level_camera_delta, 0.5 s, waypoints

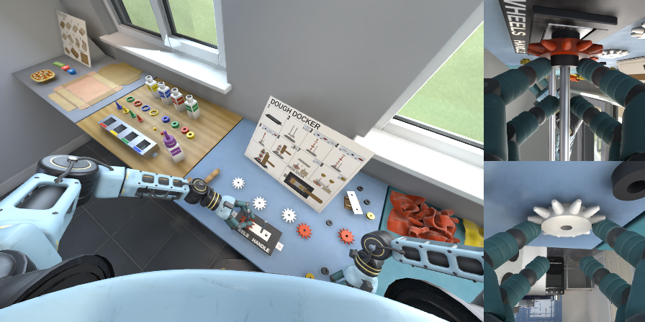R 320 677 -59, -24 77 -60, 92 0 -38, 40, tips 18 -26 131, 19 30 131, -19 22 130, -19 -21 130. L 22 639 174, 81 52 -29, 33 0 94, 18, tips 18 17 131, 19 -17 131, -19 -12 129, -19 12 129. Base. Camera 703, 0 83 56, 100 0 0

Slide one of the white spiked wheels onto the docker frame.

R499501500500500501484t500505499i500490498m500499500r500502499 L500499500500500500513t500508500i500493500m500489501r500509501 B500500500
